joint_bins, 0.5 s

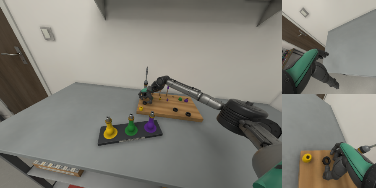R joints 82 51 -72 75 82 -55 -5, 655 -269 41, 1 1 -100, 89 45 1, 26, tips 16 18 107, 16 75 108, 7 44 74, -10 40 66, -22 40 59. L joints 86 66 -39 105 74 -99 30, 507 329 287, 0 0 -100, -100 0 0, 96, tips 15 12 123, 21 -106 124, 4 -106 125, -13 -107 122, -28 -104 102. Torso joints 225. Base. Head -20 23. Camera 154 -32 435, 80 -32 -51, -35 -94 5

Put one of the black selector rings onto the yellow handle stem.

126 127 128 127 128 130 127 69 128 128 128 128 128 128 128 128 128 128 128 128 128 128 128 128 128 128 128 128 128 128 255 128 128 128 128 128 128 128 128 128 128 128 128 128 128 128 128 128 128 128 128 128
